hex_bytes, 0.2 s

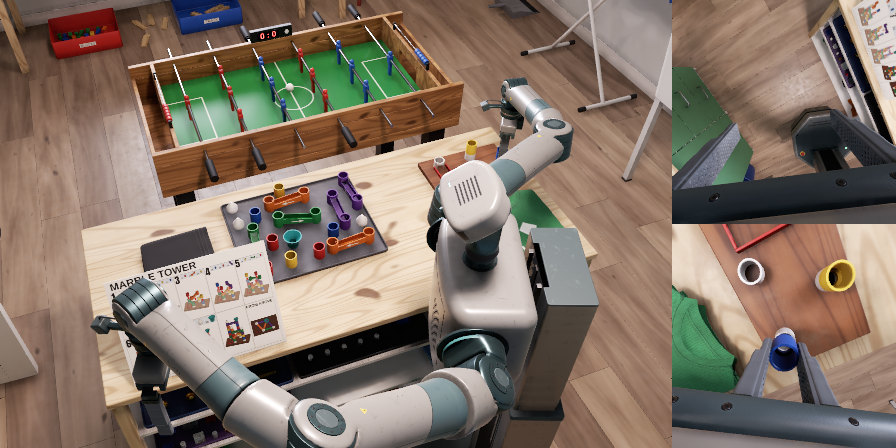R 529 1510 1780, -1 100 -1, 24 1 97, 34. L -316 1109 653, 0 100 0, 3 0 100, 128. Base. Camera 1610, -1 72 70, 100 2 0

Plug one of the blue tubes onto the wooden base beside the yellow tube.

7F77F6812800800800CF8800800800800800800000800800800
